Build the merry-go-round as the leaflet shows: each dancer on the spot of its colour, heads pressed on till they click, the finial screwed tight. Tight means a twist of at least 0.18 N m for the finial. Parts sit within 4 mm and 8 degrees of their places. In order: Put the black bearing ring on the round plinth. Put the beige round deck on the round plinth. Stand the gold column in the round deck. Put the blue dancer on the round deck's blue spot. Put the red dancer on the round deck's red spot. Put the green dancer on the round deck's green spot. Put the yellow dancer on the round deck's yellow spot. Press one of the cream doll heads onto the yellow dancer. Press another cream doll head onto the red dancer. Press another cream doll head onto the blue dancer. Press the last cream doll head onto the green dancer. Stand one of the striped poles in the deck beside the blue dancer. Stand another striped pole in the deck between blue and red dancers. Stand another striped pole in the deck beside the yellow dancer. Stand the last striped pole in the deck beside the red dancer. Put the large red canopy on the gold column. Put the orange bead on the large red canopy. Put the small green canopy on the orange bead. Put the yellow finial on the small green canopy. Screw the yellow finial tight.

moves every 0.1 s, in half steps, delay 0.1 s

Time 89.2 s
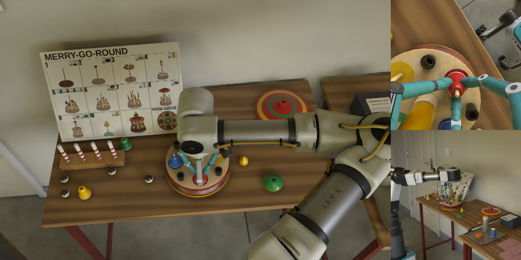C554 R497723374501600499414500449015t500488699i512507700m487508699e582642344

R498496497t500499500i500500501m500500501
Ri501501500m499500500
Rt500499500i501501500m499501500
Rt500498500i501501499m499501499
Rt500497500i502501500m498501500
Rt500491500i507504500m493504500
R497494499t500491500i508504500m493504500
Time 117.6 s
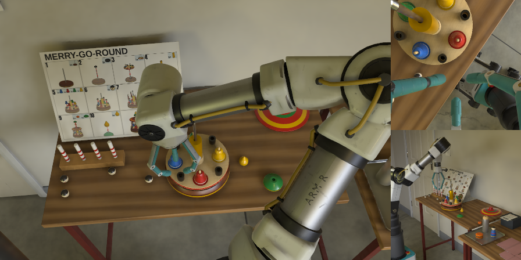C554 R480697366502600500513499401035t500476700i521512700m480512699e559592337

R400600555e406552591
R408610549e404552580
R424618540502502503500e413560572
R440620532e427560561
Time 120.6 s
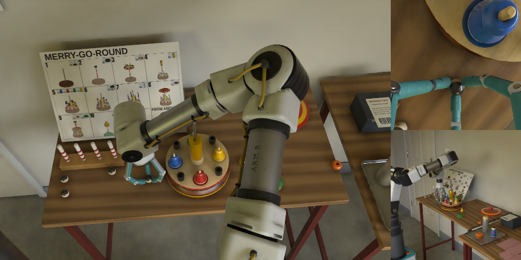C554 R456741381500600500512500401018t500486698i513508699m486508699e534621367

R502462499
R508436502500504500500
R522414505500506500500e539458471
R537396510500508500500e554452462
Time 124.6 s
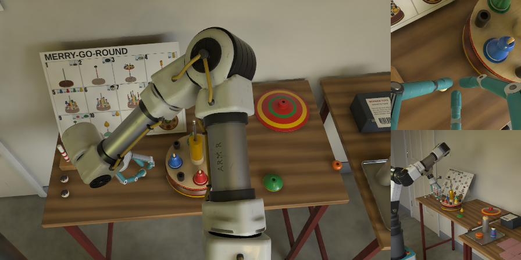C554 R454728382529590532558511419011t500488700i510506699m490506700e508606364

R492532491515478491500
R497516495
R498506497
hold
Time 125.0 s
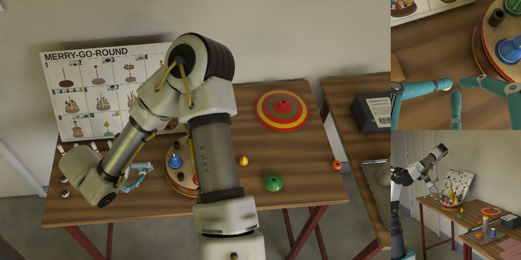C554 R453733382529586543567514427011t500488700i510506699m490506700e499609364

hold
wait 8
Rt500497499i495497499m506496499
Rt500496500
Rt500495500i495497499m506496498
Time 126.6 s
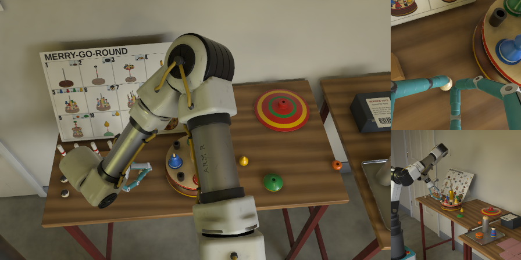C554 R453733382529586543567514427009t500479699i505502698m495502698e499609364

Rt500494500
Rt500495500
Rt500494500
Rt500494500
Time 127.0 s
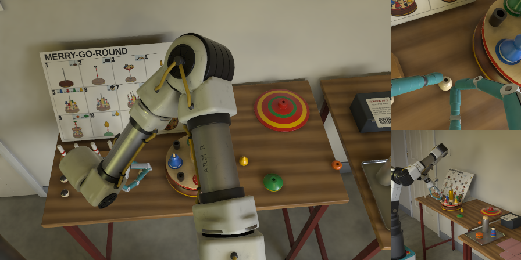C554 R453733382529586543567514427014t500471700i505502698m495502698e499609364

Rt500494500
Rt500494500
Rt500494500
Rt500494500
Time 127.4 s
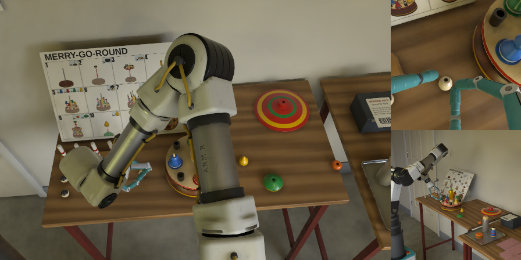C554 R453733382529586543567514427019t500463700i505502698m495502698e499609364

Rt500495500
hold
hold
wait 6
R502512499500498500500
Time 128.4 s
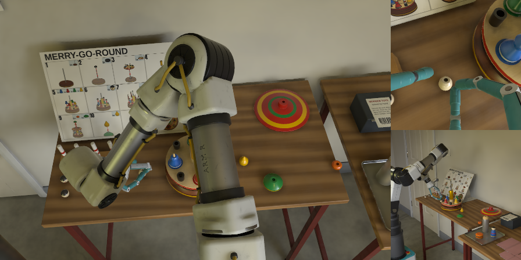C554 R453733382529586543567514427024t500456700i505502698m495502698e499609364

R502526499500496500500
R502538499500494500500
R502540499500494500500
R499532498500494500500
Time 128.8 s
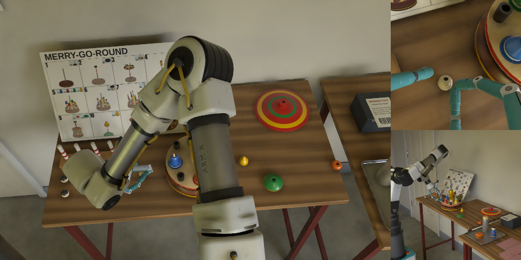C554 R454737382528586543569514429024t500456700i505502698m495502698e499612365

R498524497e507530515
R499512498e506524510
Re507518507
hold
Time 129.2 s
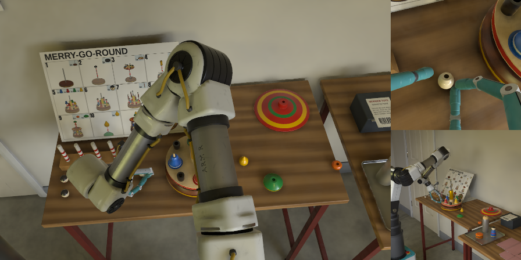C554 R454741382527586544570513430024t500456700i505502698m495502698e499616367

hold
hold
Rt500508501
Rt500505502
Rt500506502
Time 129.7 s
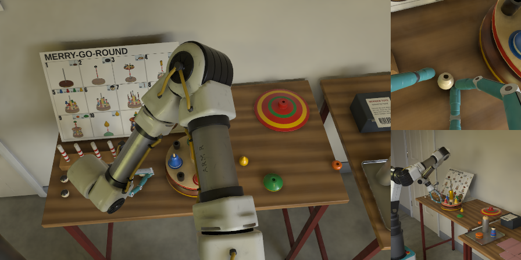C554 R454741382527586544570513430021t500461701i505502698m495502698e499617368

Rt500508501
Rt500509500
Rt500510499
Rt500510499
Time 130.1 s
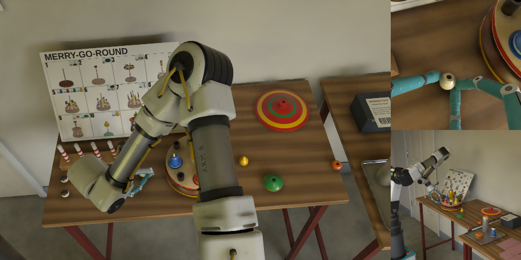C554 R454741382527586544570513430015t500469702i505503698m495502698e499617368

Rt500510499
Rm504498499
Rm506495498
Ri496494498m508493497
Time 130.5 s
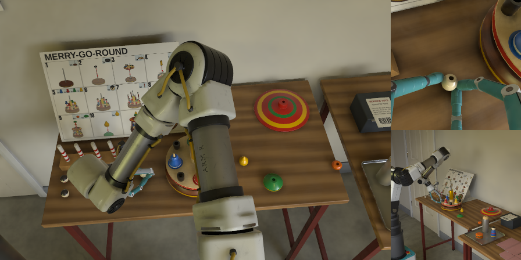C554 R454741382527586544570514430014t500473702i505505699m495504699e499617367

Ri496496498m508492496
Ri497497499m508491496
Rm508490495
hold
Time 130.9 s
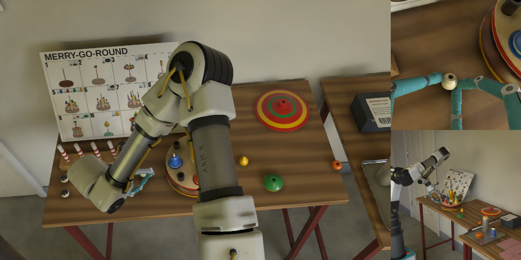C554 R454741382527586544570513430014t500472703i507504699m497503698e499617367

R499490498498504501500
R499484498497510502500
R498478501491520508500
R498478504487530513500
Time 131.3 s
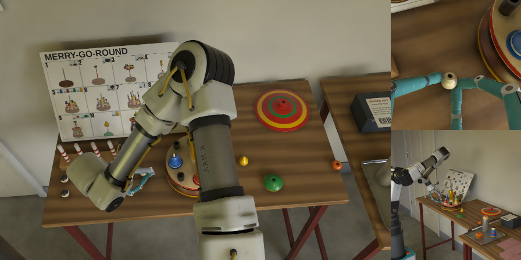C554 R454740382528586542568513428013t500472703i507504699m498502697e500616367

R496478509484538517500
R497480511485542518500
R496484512486542520500
R496486512486542520500
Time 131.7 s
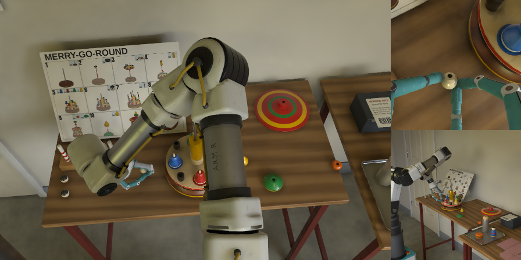C554 R454738383527592530551512415013t500472703i507504699m498502697e506615368

R497486514488542522500
R495486515489544523500
R496488517490544522500
R498490515491544524500e552510501
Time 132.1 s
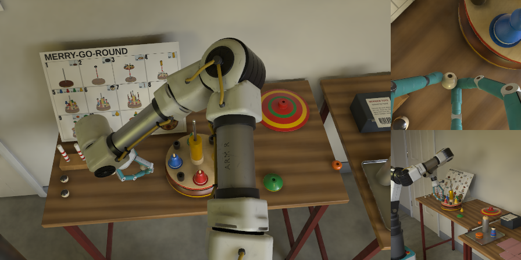C554 R453736384521596518529511405013t500472703i507504699m498502697e514617368

R498492515493542523500
R498492515494542525500
R498492515497542525500
R497494514497542525500
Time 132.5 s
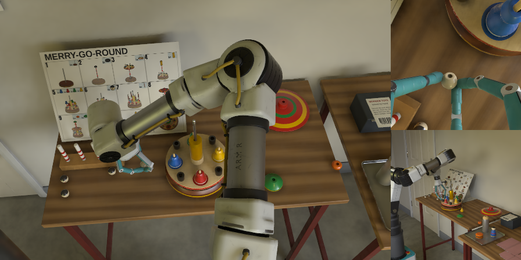C554 R452735386511599510505510401013t500472703i507504699m498502697e522618368

R498494513500542526500
R498496513500542526500
R498496513502542527500e554512493
R498496513504544526500
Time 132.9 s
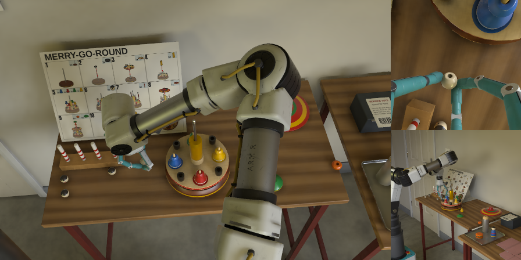C554 R451735389500600509481508402013t500472703i507504699m498502697e531621368

R497496511506544525500
R497498511506544525500
R496498509508542525500
R497498511510542524500
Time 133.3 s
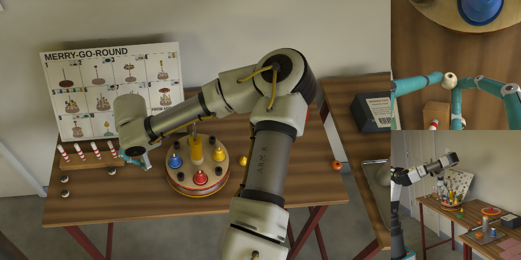C554 R450735391489599513457507410013t500472703i507504699m498502697e538622366

R496498509512542523500
R495500508514542522500
R495502508514542522500e529534498
R495502508515542521500
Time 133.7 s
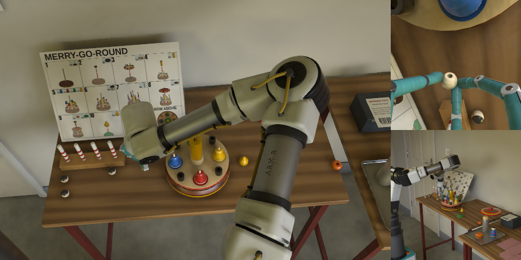C554 R449735394481596523437506423013t500472703i507504699m498502697e545626366

R494500509517542520500
R493502507517542520500
R493502507519544519500
R493504507520544518500
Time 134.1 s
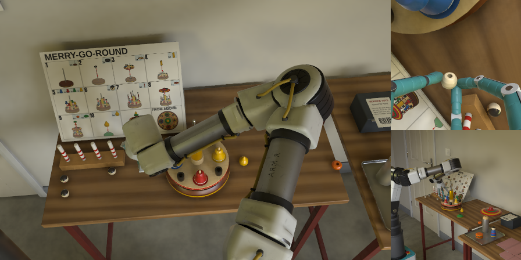C554 R448735396478591536421504439013t500472703i507504699m498502697e548632366

R493504507521544515500
R491504508523542514500
R490504506523542514500e464544518
R489506505524542513500
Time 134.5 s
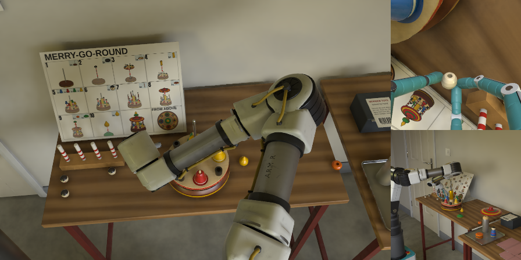C554 R448735399481584550408503460013t500472703i507503699m498502697e547640368

R489508505525544510500
R489510505524544509500
R489510505526542508500
R489512502525540506500
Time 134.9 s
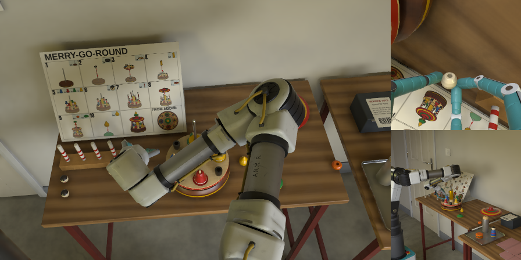C554 R447737401490576564401501483013t500472703i507503699m498502697e538647371

R493508500519528505500
hold
R499500498506508501500
hold
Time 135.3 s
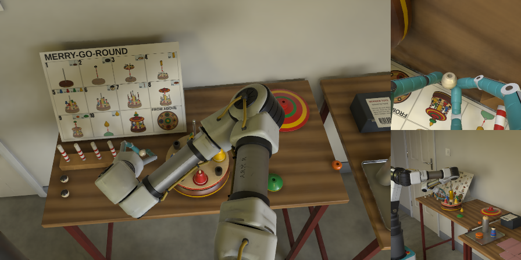C554 R447738402498570572400500498013t500472703i507503699m498502697e529654374

hold
hold
R499498498499500498500
R499500498498500497500
R497502499497502495500
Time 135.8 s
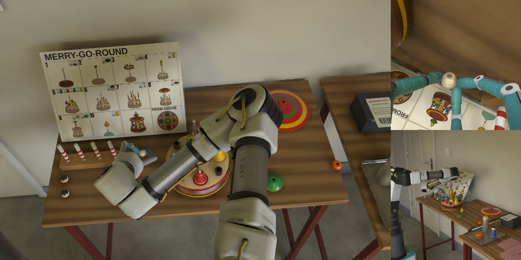C554 R447738402499569572400500499013t500472703i507503699m498502697e528654374

R494506499496502493500
R494506499495504491500
R497508499
R497508499497502495500
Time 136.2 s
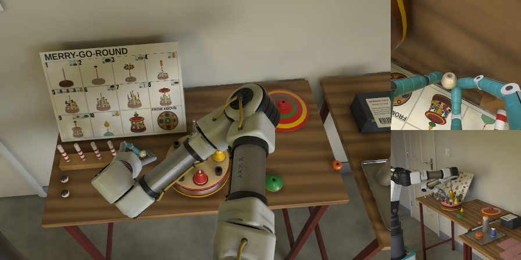C554 R447739402502571570400503500013t500472703i507503699m498502697e526654374

hold
hold
hold
hold
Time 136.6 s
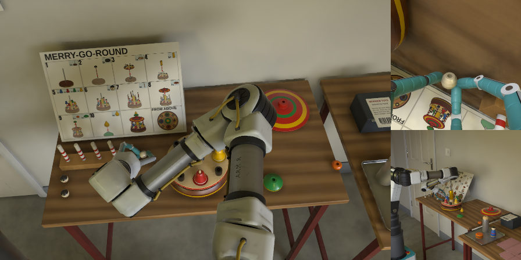C554 R447740402504572569400505501013t500472703i507503699m498502697e525654374

Rt500492500i500501500m494504502
Rm489506503
Rt500493499m489507504
Rt500495498m498501501
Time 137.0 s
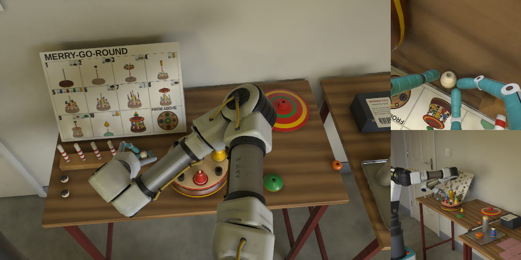C554 R446740402504572569400505501024t500465703i507504699m490506700e525654374

Rt500496498m504498499
Rm505497498
Rt500500499m503498499
Rt500501499m501499500
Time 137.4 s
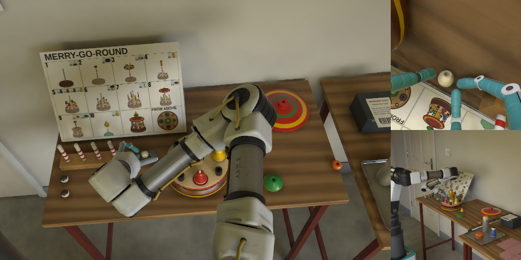C554 R447740402504572569400505501026t500460700i507504699m492505699e525654374

Rt500501499
Rt500501500
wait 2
R497494495
R494486490
R492474479e494484501
R492464472e494474501
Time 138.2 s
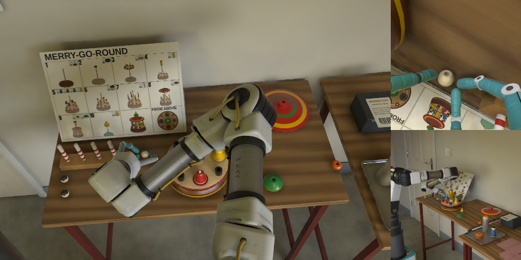C554 R446740402504572569400505501024t500462700i507504699m492505700e525654374

R495464477490500499500e506470499
R499470487477502497500
R499474498465502496500
R499478506455502495500
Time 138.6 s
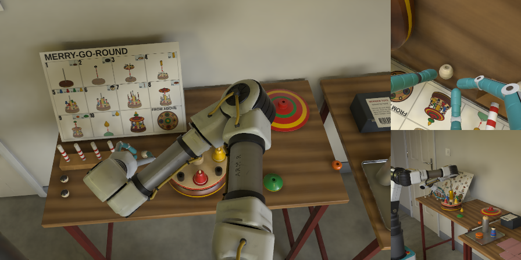C554 R446735398504575566400505500024t500462700i507504699m492505700e525650374

R498478508450502495500
R497478511450500495500
R498480513450500495500
R498482515450500495500
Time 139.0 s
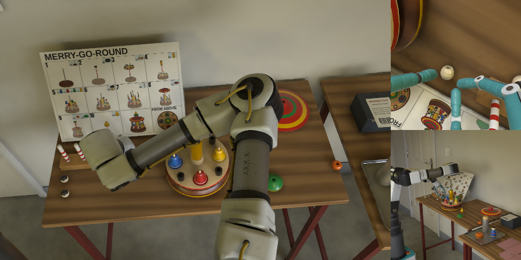C554 R446733399507588546400508500024t500462700i507504699m492505700e529645374

R497484518449502496500e493486500
R498486520449502496500e487490501
R498490520449502496500
R498492520449502494500
